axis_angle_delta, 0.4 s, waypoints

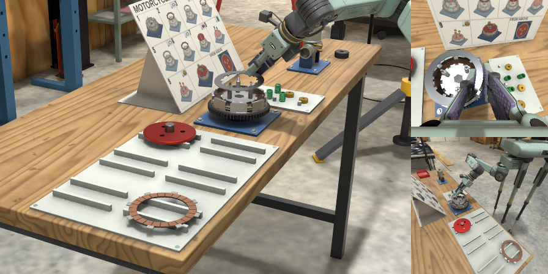R 676 169 116, 68 5 -73, 18 -98 10, 13. Base. Camera -447 1326 626, 69 -61 -40, -66 -75 2

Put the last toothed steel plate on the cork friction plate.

position: -0.2 0.2 -2.3; rotation: -0.96 -0.14 0.22 5.0; gripper: 0.0
base: 0.0 0.0 0.0
